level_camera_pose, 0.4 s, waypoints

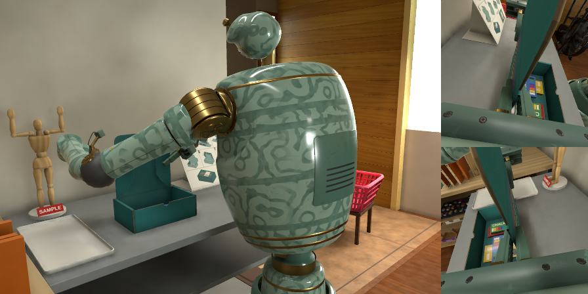R -221 309 1365, -68 49 -55, -63 0 78, 7. L -349 309 1261, 68 49 54, 62 1 -79, 9. Base. Camera 1209, 0 18 98, 100 2 0
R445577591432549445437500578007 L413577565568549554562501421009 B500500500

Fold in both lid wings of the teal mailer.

R445577591432549446439501579000 L414577564567549555563501422060
